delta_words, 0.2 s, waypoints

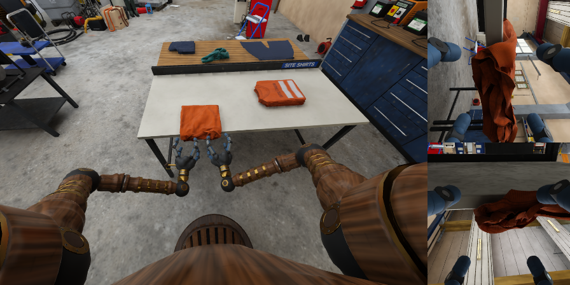R 23 759 534, -20 -3 98, -69 -71 -16, 135, tips 0 -77 179, 77 0 179, 0 77 179, -77 0 179. L -170 771 518, 1 -3 100, -71 -71 -2, 134, tips 0 77 179, 77 0 179, 0 -77 179, -77 0 179. Base. Head -5 55. Camera 761, 0 82 57, 100 0 0

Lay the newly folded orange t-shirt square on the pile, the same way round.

R left 2 away 10 open 1t500500500i500500500m500500500r500500500 L away 10 tipaway 0 open 1t500500500i500500500m500500500r500500500 B500500500 E499500
